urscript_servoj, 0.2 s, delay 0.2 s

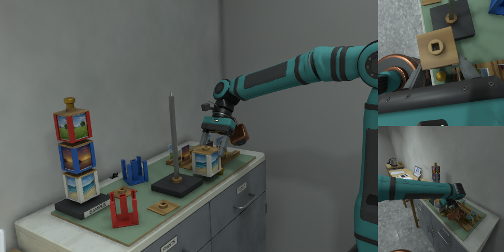R joints 33 -5 113 34 82 71, 553 -170 103, 21 53 -82, 93 -37 0, 71. Camera 311 1012 520, 25 -93 -26, -97 -24 -6
servoj([0.5747, -0.0896, 1.9692, 0.6019, 1.4281, 1.2339])
rq_move(92)

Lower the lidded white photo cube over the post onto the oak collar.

servoj([0.5753, -0.1133, 1.7442, 0.6000, 1.6344, 1.3725])
rq_move(115)
